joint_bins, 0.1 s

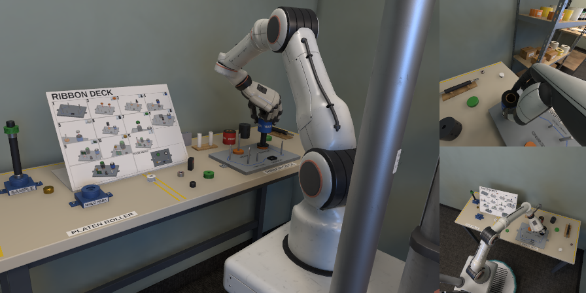R joints 25 33 79 -74 91 122, 583 -450 134, 24 -41 -88, -86 -51 0, 30, tips 22 31 177, 21 101 178, 9 64 89, -15 61 80, -31 59 73. Torso joints 428. Base. Camera -204 604 450, 66 -68 -32, -70 -71 5

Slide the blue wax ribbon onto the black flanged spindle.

127 129 127 128 129 128 28 128 128 128 128 128 128 128 128 128 128 128 128 128 128 128 128 128 128 128
